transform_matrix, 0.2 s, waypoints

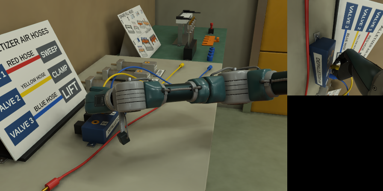R 697 -363 916, 3 -85 -52, 100 4 -1, 2, tips 10 36 123, 15 62 125, 7 45 62, -10 43 56, -22 42 51. Base. Camera 484 446 1332, 10 -91 -41, -99 -10 -1
matrix: -0.032 0.999 0.030 0.697 0.518 0.043 -0.854 -0.363 -0.855 -0.012 -0.519 0.916; gripper: 0.002; thumb: 0.010 0.036 0.123; index: 0.015 0.062 0.125; middle: 0.007 0.045 0.062; ring: -0.010 0.043 0.056; little: -0.022 0.042 0.051
base: 0.000 0.000 0.000

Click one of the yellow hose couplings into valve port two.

matrix: -0.051 0.999 0.015 0.696 0.523 0.039 -0.851 -0.365 -0.851 -0.036 -0.525 0.909; gripper: 0.000; thumb: 0.019 0.066 0.109; index: 0.022 0.028 0.108
